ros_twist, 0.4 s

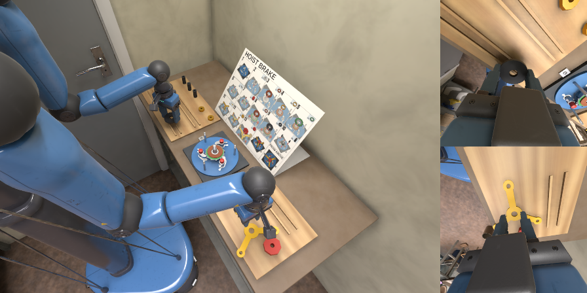R 411 -345 80, 0 0 -100, 100 -1 0, 30. L 383 189 60, 0 0 -100, 50 -87 0, 55. Base. Camera 210 -524 790, 30 52 -80, 86 -51 -1

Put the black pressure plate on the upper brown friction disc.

right_twist: {linear: {x: 0.000, y: 0.000, z: 0.000}, angular: {x: 0.00, y: 0.00, z: 0.00}}
right_gripper: {position: 0.030}
left_twist: {linear: {x: 0.044, y: -0.147, z: 0.103}, angular: {x: 0.00, y: 0.00, z: 0.00}}
left_gripper: {position: 0.047}
cmd_vel: {linear: {x: 0.000, y: 0.000}, angular: {z: 0.000}}
